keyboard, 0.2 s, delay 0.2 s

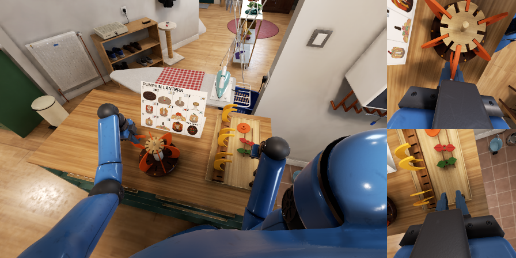R 287 652 338, 11 93 35, 95 0 -31, 22. L -293 697 454, 23 97 4, -6 5 -100, 10. Base. Camera 1740, 0 80 60, 100 0 0

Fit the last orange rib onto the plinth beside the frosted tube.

L> f12 s1 x10
